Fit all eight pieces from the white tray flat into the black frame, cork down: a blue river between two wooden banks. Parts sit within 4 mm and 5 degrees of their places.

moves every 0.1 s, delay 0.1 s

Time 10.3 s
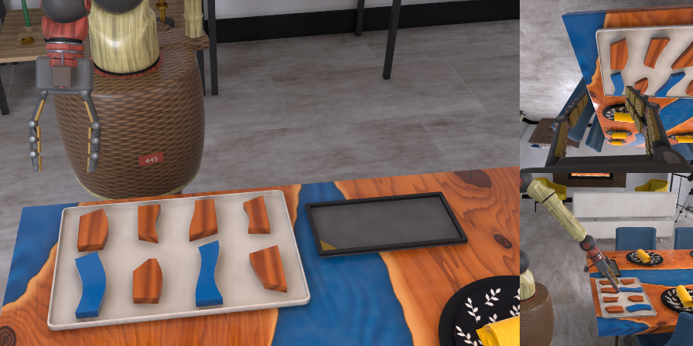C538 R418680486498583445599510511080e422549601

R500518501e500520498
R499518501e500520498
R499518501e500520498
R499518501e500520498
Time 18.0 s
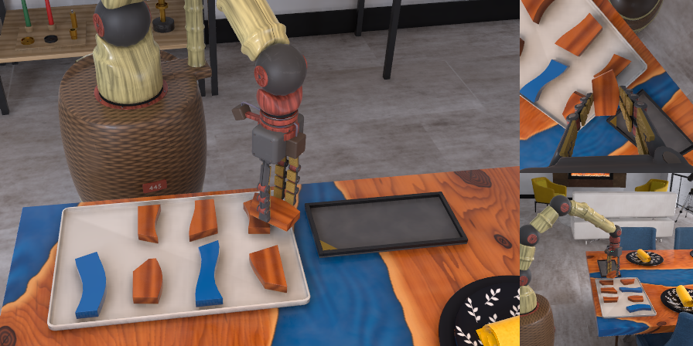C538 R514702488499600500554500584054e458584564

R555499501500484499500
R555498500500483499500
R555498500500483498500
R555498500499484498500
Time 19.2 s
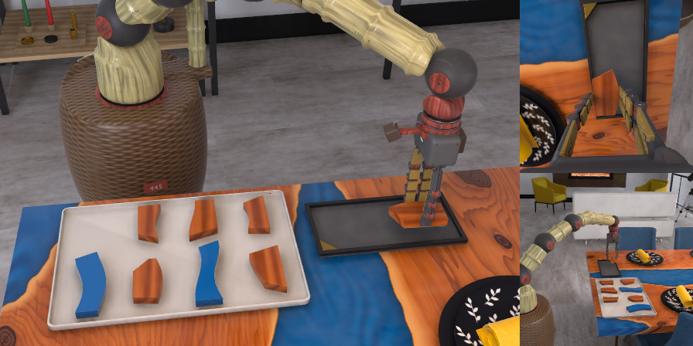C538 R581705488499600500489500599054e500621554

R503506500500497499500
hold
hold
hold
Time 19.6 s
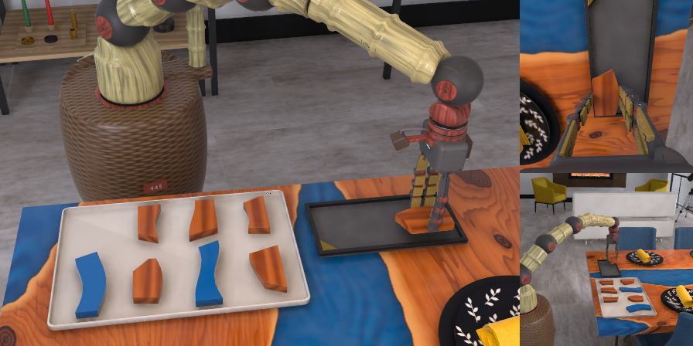C538 R582707488500600500486500599054e500622554

hold
hold
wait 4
R498497501
hold
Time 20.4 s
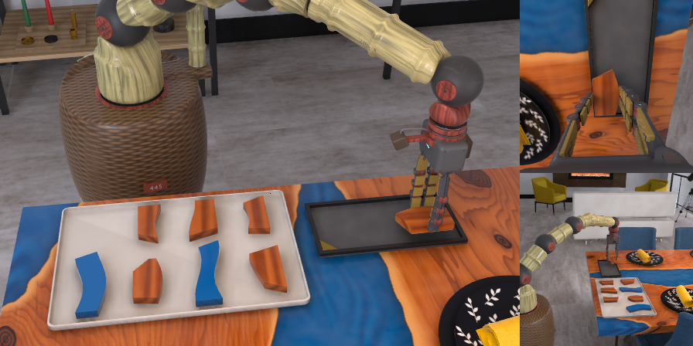C538 R582707488500600500486500599054e500622554

hold
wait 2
R500499501
R502500502
R503501502
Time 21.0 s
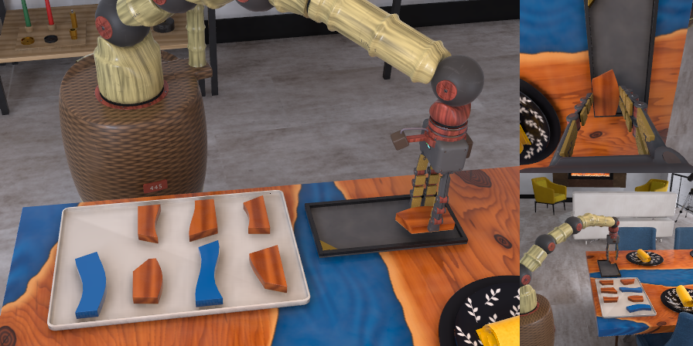C538 R583707488500600500486500599054e501623554

R503501502500501499500
R503502502
R503502503
R503501503
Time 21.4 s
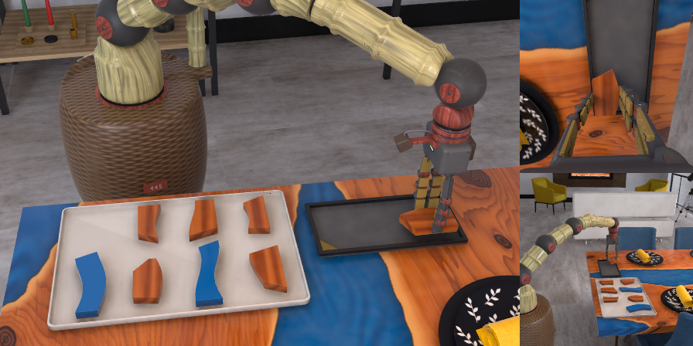C538 R585709489500600500487500599054e502625553

R503501502
R503501502
R502502502
R500502501
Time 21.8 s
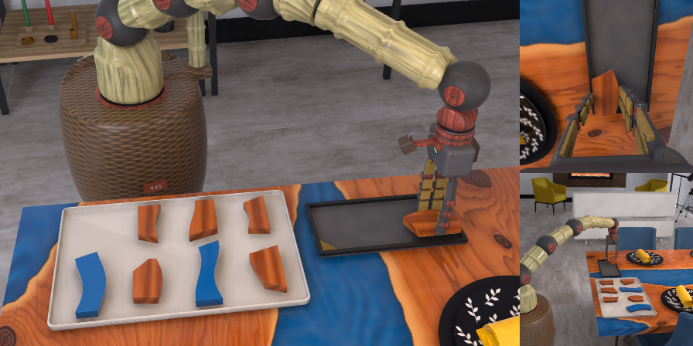C538 R586710489500600500487500599054e503627553

R498503501
R498503501
R500503500
R501502499
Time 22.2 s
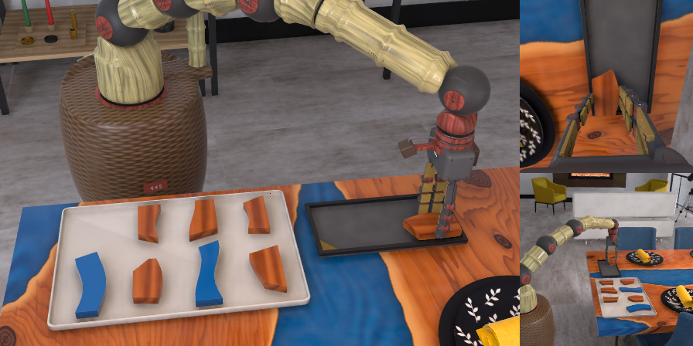C538 R587713489500600500487500599054e504628553

R501502499
R500500499
R499499500
R499498500499500500500
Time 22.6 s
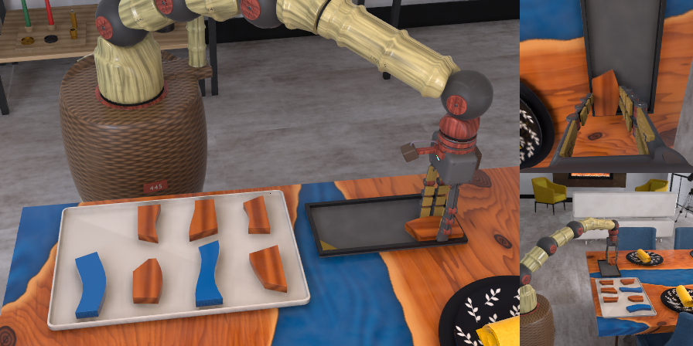C538 R588714489500600501487499599054e505630553

hold
hold
R498498501
hold
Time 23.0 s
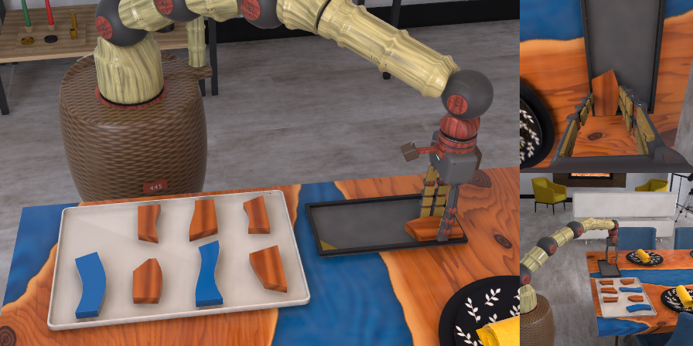C538 R588714489500600500487500599054e505630553

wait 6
R498498501500500500510
R498498501500500500509
hold
hold
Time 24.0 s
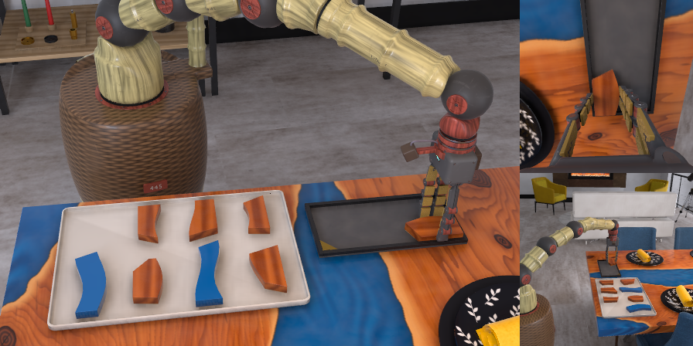C538 R588714489500600500487500599054e505630553

hold
hold
R498497502500500500514
R499491501499501499500
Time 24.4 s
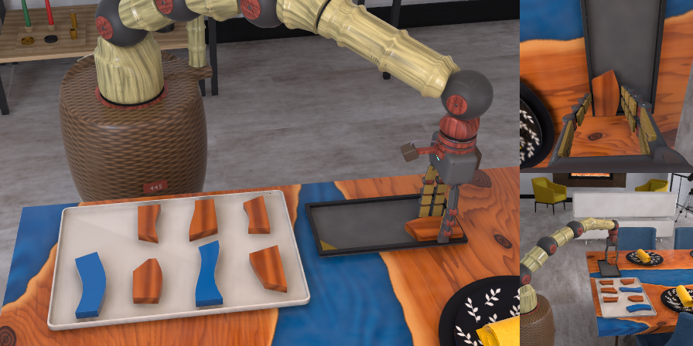C538 R587714489500600500487500599063e505630553

R499482500499501498500
R499476499496503495500
R497476500494506491500
R493475501492508488500
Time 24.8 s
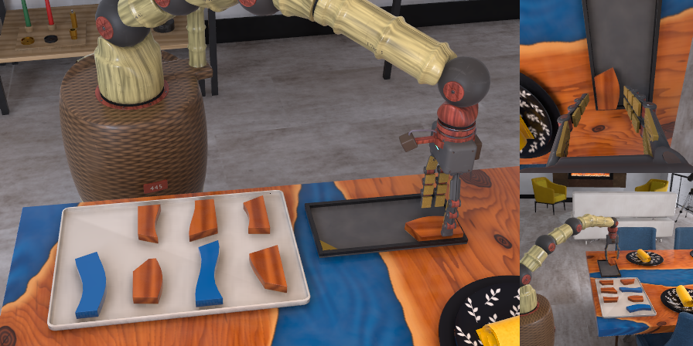C538 R588708488505600496491504599076e503625554

R487475501491509487500
R481479501491510486500
R476485501492510486500
R471491502493510486500
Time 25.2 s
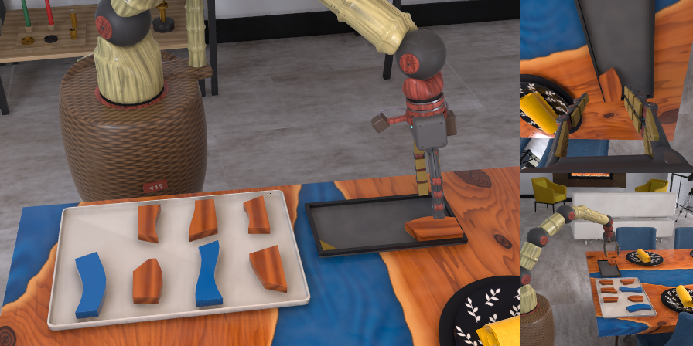C538 R581698488525595480509518598076e485599565

R468495502493511486500
R465497502494512487500
R463497502495512487500
R458497502496513488500
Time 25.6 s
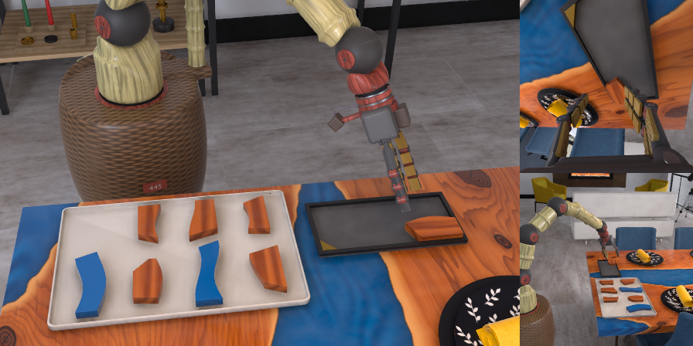C538 R568697489538587467528523593076e474589572

R453498502498515489500
R450498503502516491500
R447499503505516493500
R445498502506517495500
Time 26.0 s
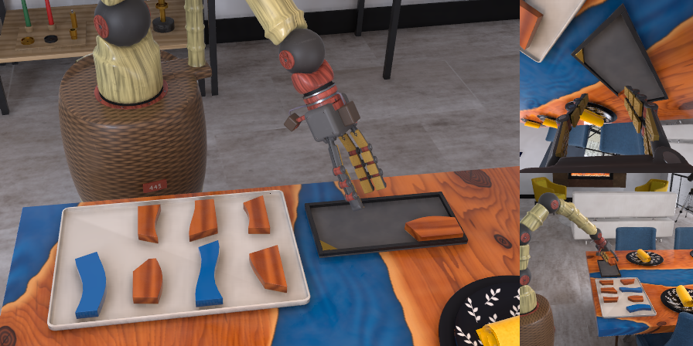C538 R545697490542580457554516583076e457580581

R444499503506518496500
R445498503506518496500
R445499503506517496500
R446499502508517498500
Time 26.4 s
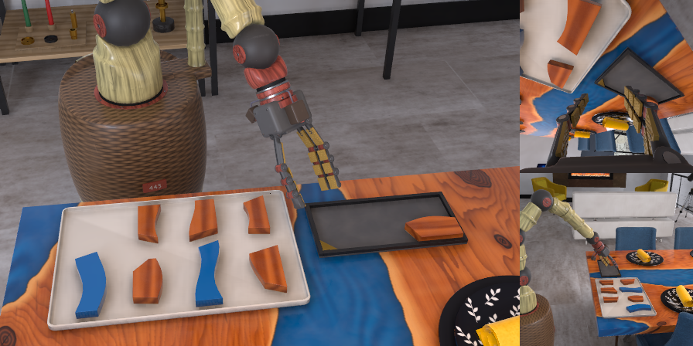C538 R525697491538581454572506569076e448577585

R448499502510517500500
R452498502511516502500
R456499503512514504500
R460498502513513505500
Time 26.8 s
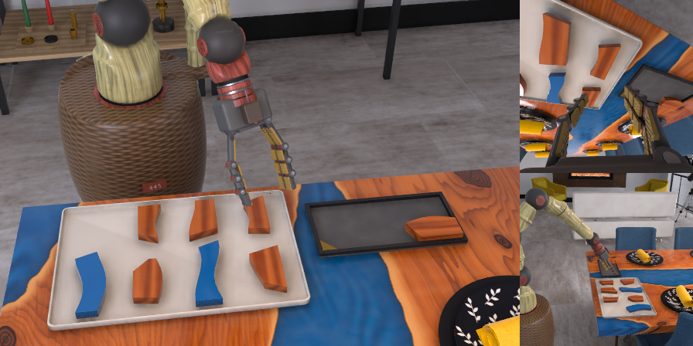C538 R504698492528587459586496550076e440573590

R463499501514513506500
R465500502515512506500
R467501502515511506500
R469503502515510507500
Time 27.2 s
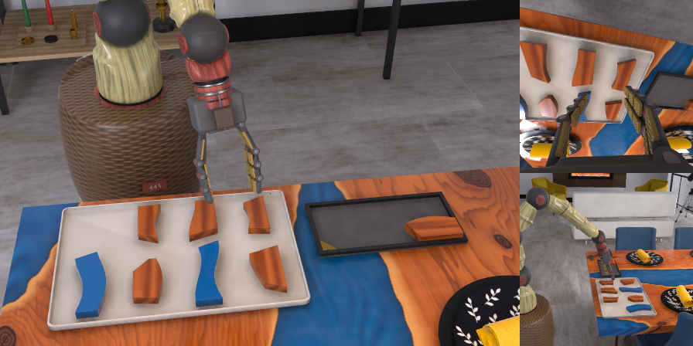C538 R487698493514596476595494531076e438572586

R472505502515510507500
R477508502513509506500
R483510502511508505500
R489510501509506504500
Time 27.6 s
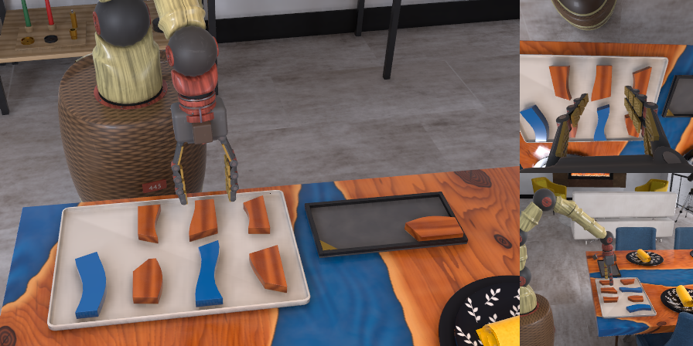C538 R477702494504600494599498517076e440575578

R494509501507504503500
R498505501504502502500
R499501501501501501500
hold
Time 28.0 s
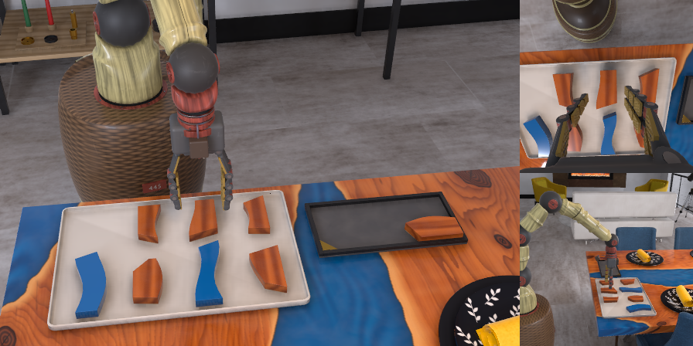C538 R476705494500600500599500513076e441577573

hold
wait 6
R499499500
hold
hold
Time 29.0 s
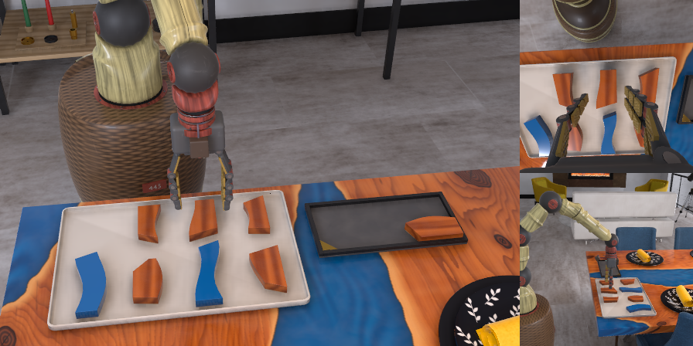C538 R476705494500600500599500513076e441577573

R499499501
hold
R499502501500500500490
R500510500
R500518500
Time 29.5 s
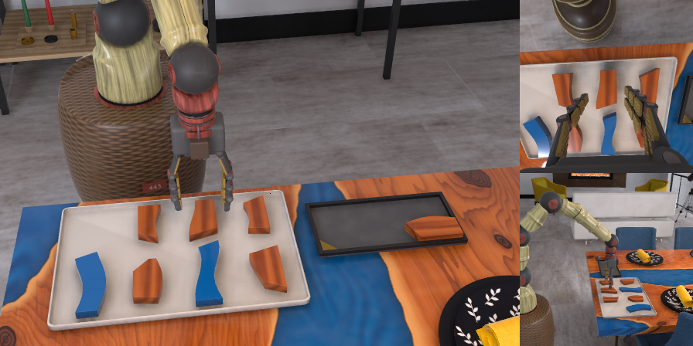C538 R476708494500600500599500513076e442578572

R499519500
R499513500
R499505501
R499500501
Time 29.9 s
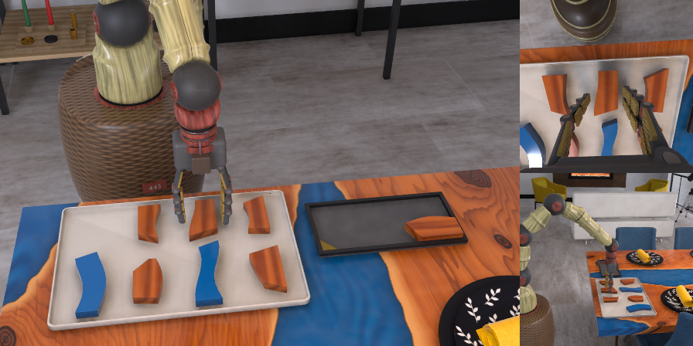C538 R476714493500600500599500513066e443580569

hold
R499499500500501500469
hold
hold
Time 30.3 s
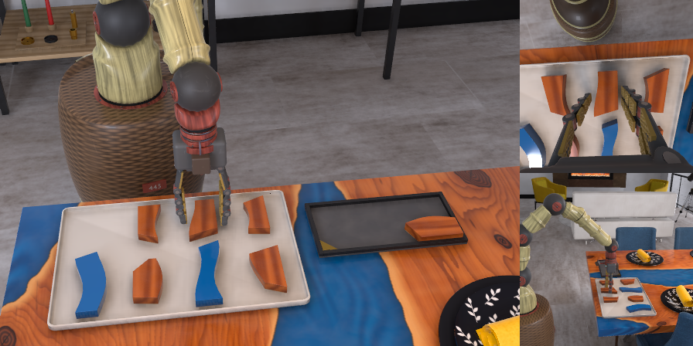C538 R476714493500600500599500512059e443580569

hold
hold
hold
hold
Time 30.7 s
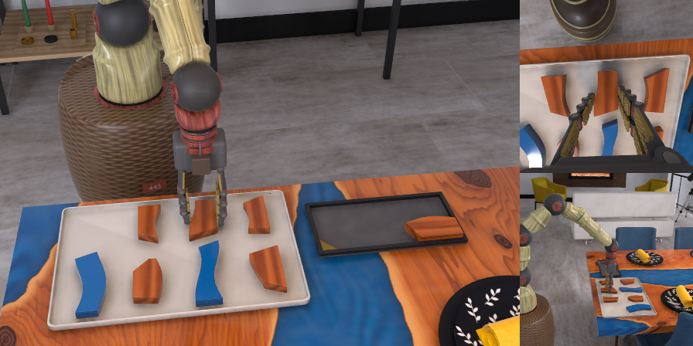C538 R477714493500600500599500512048e443580569

hold
R499488501500499500500
R499478501500496500500
R503473501500491500500
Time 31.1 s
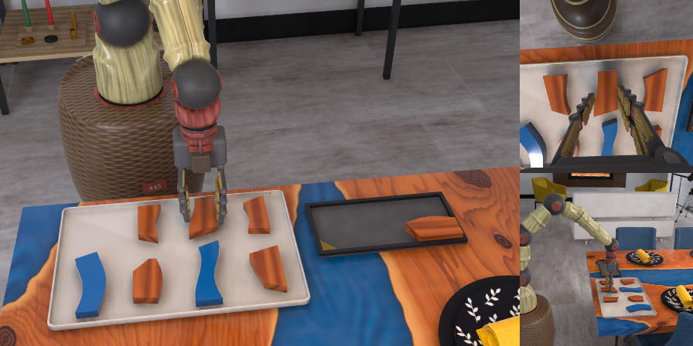C538 R477711493500600500599500513048e443579570

R508475501500486500500
R517481502500483500500
R525489503500481500500
R530496504500481500500
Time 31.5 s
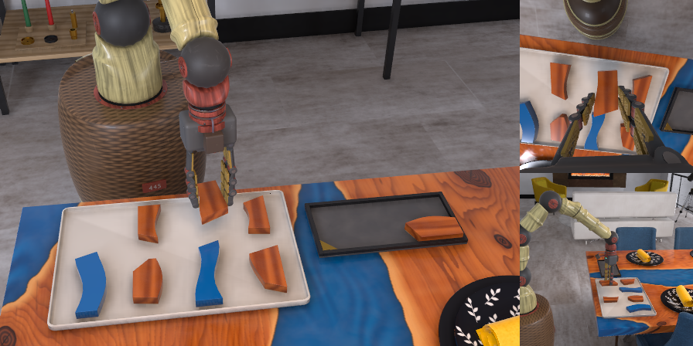C538 R482703494500600500594500534048e443577573

R531498504500481499500
R530498504500481499500
R530498504500481499500
R530498504500481499500
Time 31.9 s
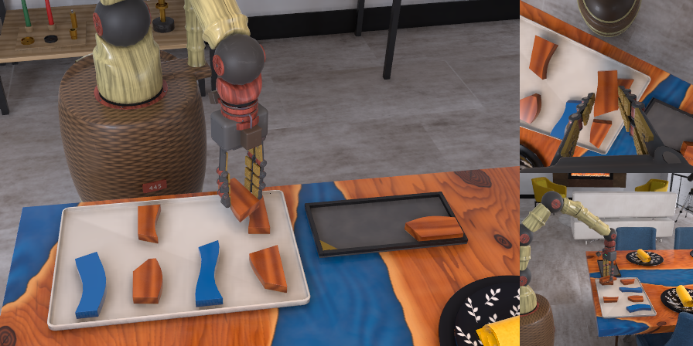C538 R496702496499600500580501560048e449578573

R530498504500481499500
R530498504500480499500
R531498504500480500500
R530498504500481500500
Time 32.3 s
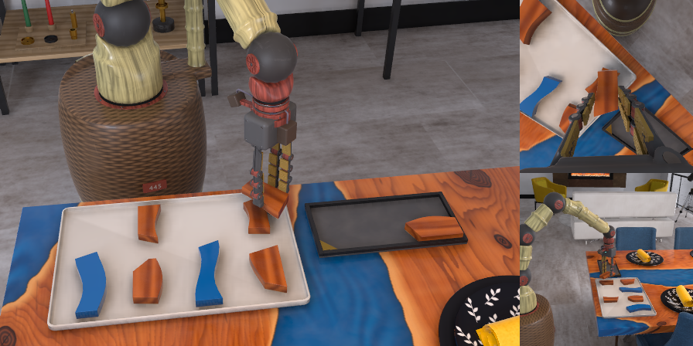C538 R509702497500600500559500580048e455580571

R530498504500481499500
R530498504500481499500
R530498504500481499500
R530499504500481499500
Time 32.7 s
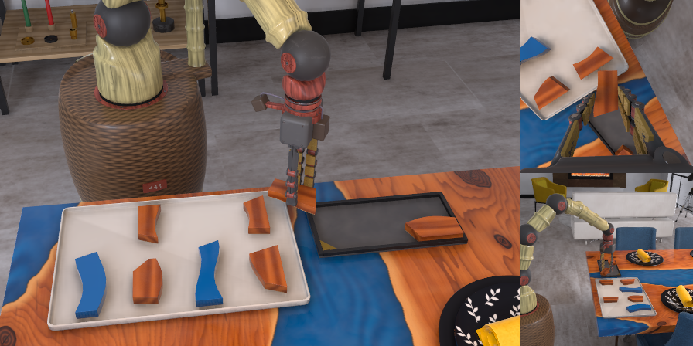C538 R523702499499600500534500594048e462583570

R530499504500481499500
R529500504500482500500
R527502504500483500500
R522505503500485499500
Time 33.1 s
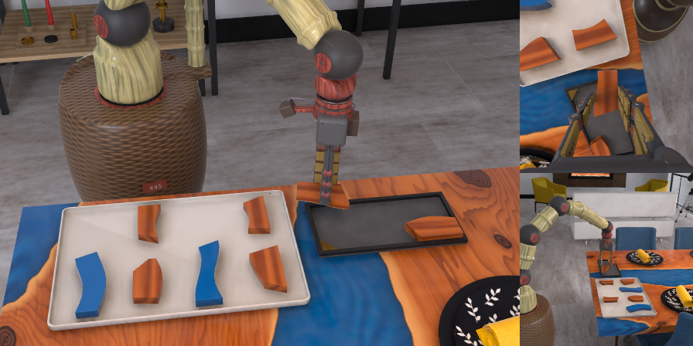C538 R536703500499600500507500600048e469587568

R516506502500487499500
R509507501500491499500
R504506501500494499500
hold
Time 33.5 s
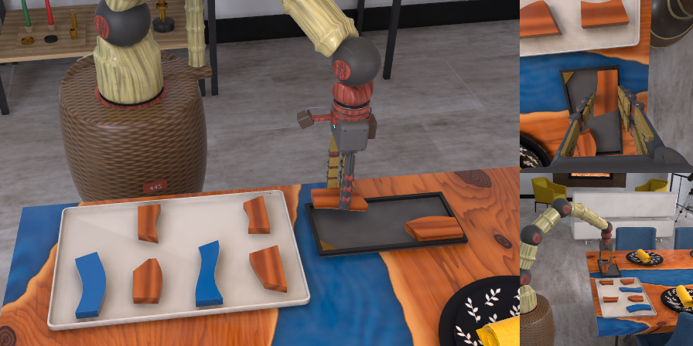C538 R543706501500600500490500599048e474591567

R499500501
R499498501500499500500
hold
hold
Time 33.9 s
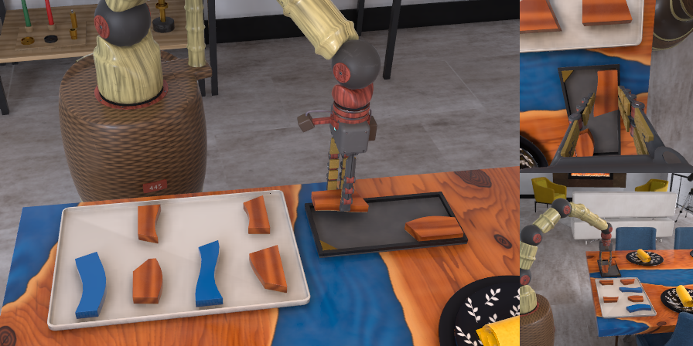C538 R543707501500600500487500599048e475591566

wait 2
R499499500
R499502500
R499504500
R499504500
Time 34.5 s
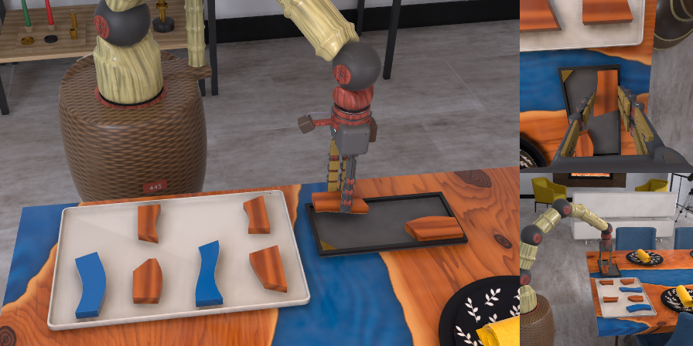C538 R543708501500600500487500599048e475592566

R499503500
R499503500
R499503501
R499504501
